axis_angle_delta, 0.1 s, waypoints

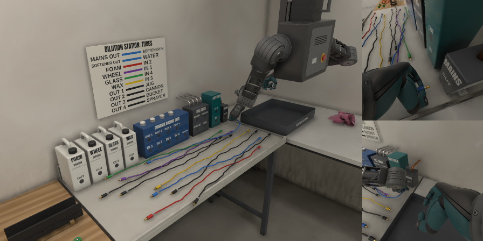R 296 -271 242, -21 40 -89, 98 9 -19, 10, tips 18 29 106, 17 65 108, 6 43 74, -10 40 66. L 452 -85 37, 37 -31 -88, 4 -94 34, 1, tips 17 -35 106, 19 -57 108, 7 -45 62, -10 -43 55. Base. Camera -573 1390 789, 67 -63 -39, -69 -72 -3

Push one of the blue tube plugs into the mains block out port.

right position: 0.0 0.0 0.0; rotation: 0.87 0.49 0.07 0.3; gripper: 1.0; thumb: 0.0 0.0 0.0; index: 0.0 0.0 0.0; middle: 0.0 0.0 0.0; ring: 0.0 0.0 0.0
left position: 1.1 0.0 -0.3; rotation: -0.09 0.23 -0.97 0.7; gripper: 0.0; thumb: 0.4 -2.0 -1.2; index: 0.4 1.9 -1.3; middle: 0.0 0.0 0.0; ring: 0.0 0.0 0.0
base: 0.0 0.0 0.0
